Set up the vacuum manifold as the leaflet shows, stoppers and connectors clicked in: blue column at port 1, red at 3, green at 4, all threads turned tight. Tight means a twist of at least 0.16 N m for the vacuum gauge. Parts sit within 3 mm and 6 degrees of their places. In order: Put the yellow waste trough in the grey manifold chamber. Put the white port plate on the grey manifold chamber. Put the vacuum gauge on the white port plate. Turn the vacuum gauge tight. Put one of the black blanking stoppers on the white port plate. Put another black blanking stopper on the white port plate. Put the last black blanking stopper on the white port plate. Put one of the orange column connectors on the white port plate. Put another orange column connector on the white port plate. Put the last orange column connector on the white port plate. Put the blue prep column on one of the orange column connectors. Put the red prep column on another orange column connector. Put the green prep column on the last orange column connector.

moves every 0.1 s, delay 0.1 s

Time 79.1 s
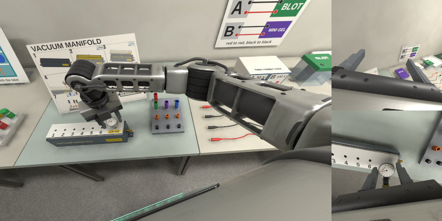C554 R453610314500600500578500562048e525556314 L452483320540507591590513459110e387536260 E482554

R500500500500448500500
R500500500500447500500
R500500500500447500500e501495502
R500500500500448500500
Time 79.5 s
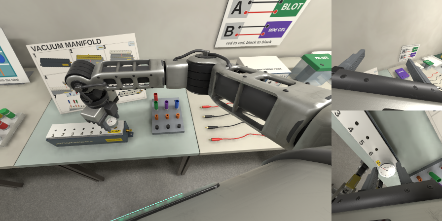C554 R453610314500600500521500598048e525553315 L452483320540507591590513459110e387536260 E482554

R500500500500448500500
R500499500500447500500
R500500500500447500500
R500500500500447500500
